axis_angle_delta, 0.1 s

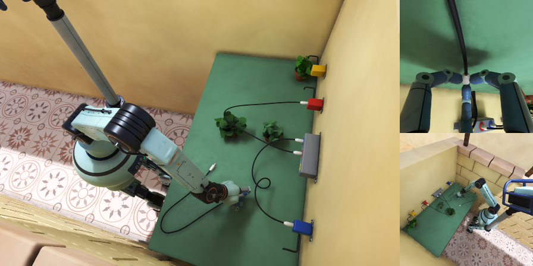R 597 -39 31, 49 27 -83, -6 96 28, 14, tips 0 -16 132, 12 7 132, -12 7 131. Base. Camera 636 -284 1043, -26 42 -87, 95 28 -15

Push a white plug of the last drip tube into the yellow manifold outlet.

position: 0.0 0.0 -1.4; gripper: 1.0; thumb: 0.0 0.1 -0.1; index: -0.2 -0.2 -0.1; middle: 0.1 0.0 -0.1
base: 0.0 0.0 0.0
